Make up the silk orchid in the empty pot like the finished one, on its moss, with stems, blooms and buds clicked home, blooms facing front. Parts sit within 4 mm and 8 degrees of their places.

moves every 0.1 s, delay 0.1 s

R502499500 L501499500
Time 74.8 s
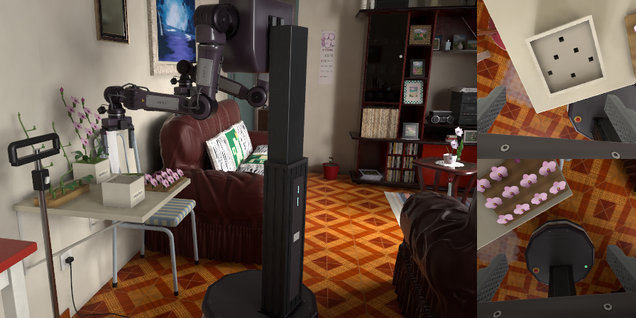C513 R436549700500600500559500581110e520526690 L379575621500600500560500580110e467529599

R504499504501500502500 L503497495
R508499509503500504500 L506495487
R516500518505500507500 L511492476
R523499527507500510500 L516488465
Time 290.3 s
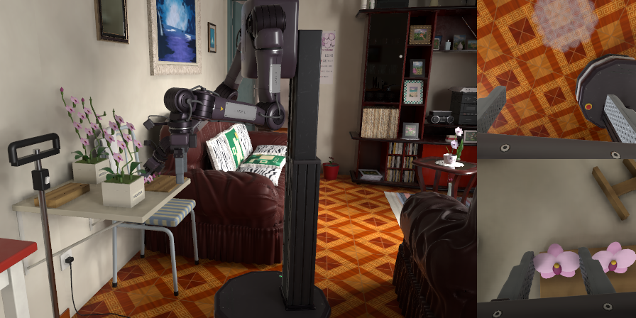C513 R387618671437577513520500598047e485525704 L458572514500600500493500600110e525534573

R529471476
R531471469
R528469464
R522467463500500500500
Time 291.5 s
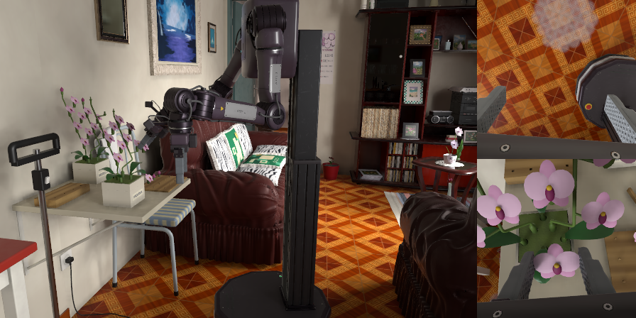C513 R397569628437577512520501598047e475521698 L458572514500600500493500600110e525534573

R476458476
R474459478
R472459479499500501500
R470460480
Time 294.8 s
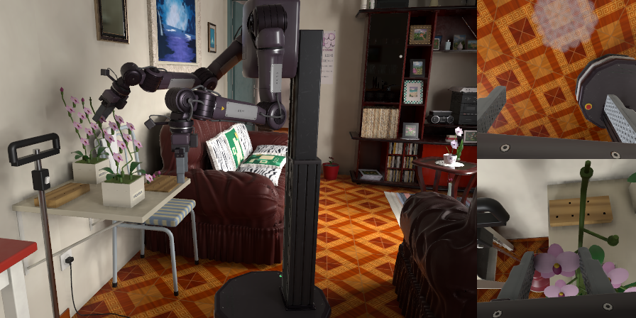C513 R366542606437577511518501598047e461508666 L459571514500600500493500600110e525534573

R499514503
R500506504500500499500
R502498504500500500500
R502496502
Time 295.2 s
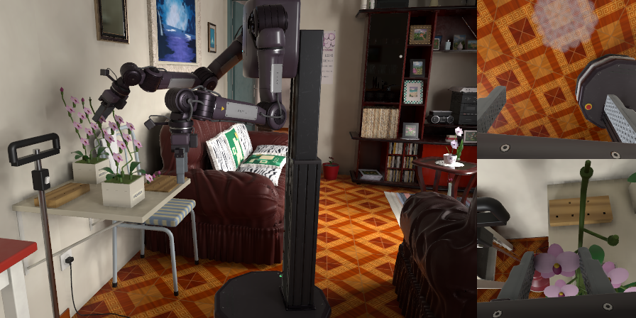C513 R366542607437577511518501598047e461508667 L458572514500600500493500600110e525534573

hold
hold
R503498501
hold
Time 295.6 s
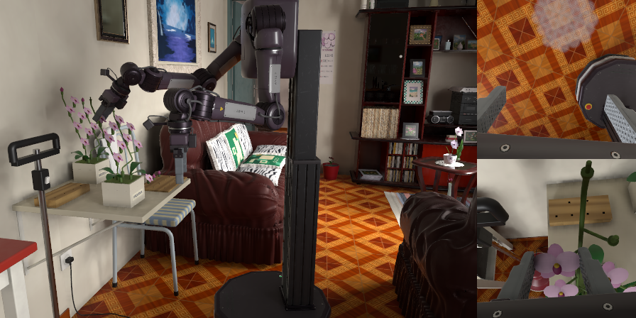C513 R367542607437577511519501598047e461509668 L458572514500600500493500600110e525534573

hold
hold
R502499501
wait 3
R502499501500500500510
R502499501500500500504
hold
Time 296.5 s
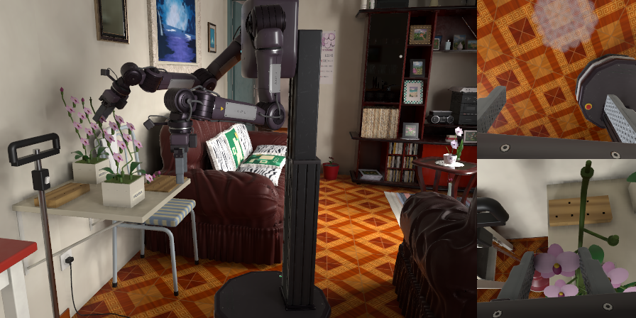C513 R367542607437577511519501598047e461509668 L458572514500600500493500600110e525534574

hold
R501499502
hold
hold
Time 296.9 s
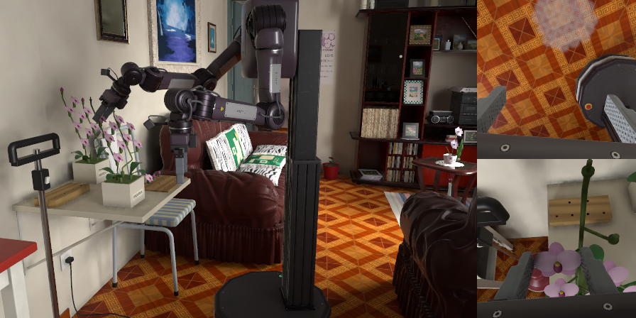C513 R367542607437577511518501598051e461509668 L458572514500600500493500600110e525534573

hold
hold
R507491500
R513483499
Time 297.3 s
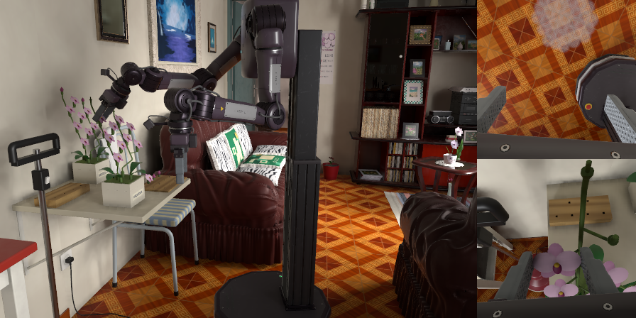C513 R368541606437577511518501598051e461509668 L458572514500600500493500600110e525534573

R518480501
R523483505
R530494515
R535507526500500499500
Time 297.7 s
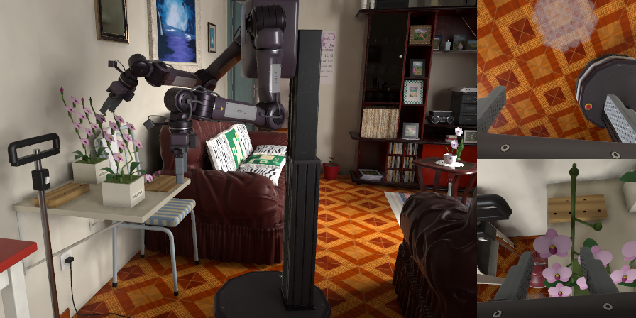C513 R378535609437577511518501598051e461511676 L458572514500600500493500600110e525534574

R535518535500500498500
R532525538500501498500
R527529539500501497500
R524532539
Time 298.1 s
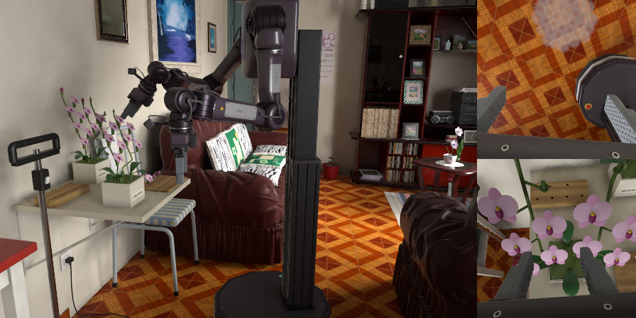C513 R391545624439579511519501598051e469518694 L458572514500600500493500600110e525534573

R520533540500501498500
R518534540499501497500
R515535540499500497500
R513535540500500497500
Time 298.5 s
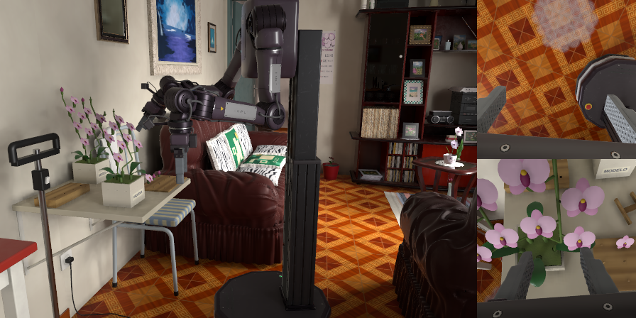C513 R399561642442581510519501598051e485524706 L458572514500600500493500600110e525534573

R511536540500501498500
R508537540500501498500
R506538539500501497500
R504538538500500497500
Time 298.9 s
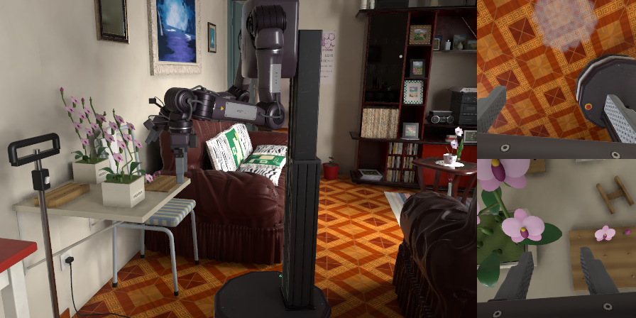C513 R402577659446584511520500598051e502528710 L458572514500600500493500600110e525534573

R501538538500500498500
R499539538500501498500
R496540536499501498500e506502497
R493540534499500498500
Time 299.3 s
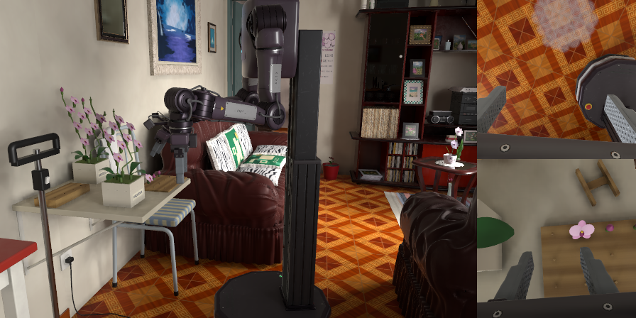C513 R402595675449585511521500598051e509530708 L458572514500600500493500600110e525534573

R489539530
R487537523500500499500
R489529514
R491518506
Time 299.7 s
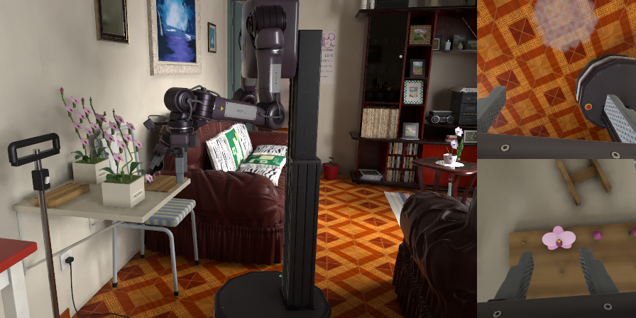C513 R396611686451587510521500598051e504530705 L458572514500600500493500600110e525534573

R496508501500500500500
hold
hold
R501499501
